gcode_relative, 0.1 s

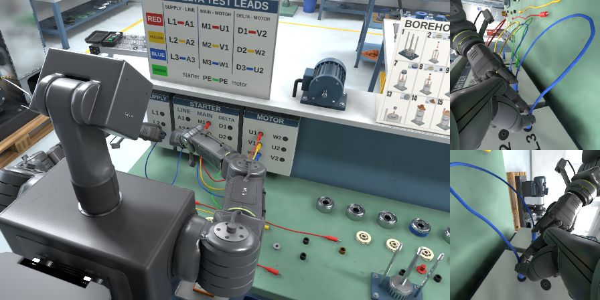R 668 156 120, 72 1 -69, -1 100 0, 0, tips 14 32 104, 14 47 105, 6 37 59, -9 34 53, -18 34 48. L 666 259 119, 72 0 -69, -1 100 0, 0, tips 13 -30 105, 14 -44 105, 5 -37 57, -8 -34 52, -18 -33 47. Base. Camera -260 -310 889, 75 25 -61, 33 -94 2

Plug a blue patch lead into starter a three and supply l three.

T1 G91 G1 X1.7 Y-0.2 Z-0.2
T1 M100 (middle) 0.0 0.0 -1.6
T2 G91 G1 X2.5 Y-0.2 Z-0.3
T2 M100 (middle) 0.0 0.0 -0.9
T2 M100 (ring) 0.0 0.1 -1.2
T2 M100 (little) -0.1 -0.6 -1.4
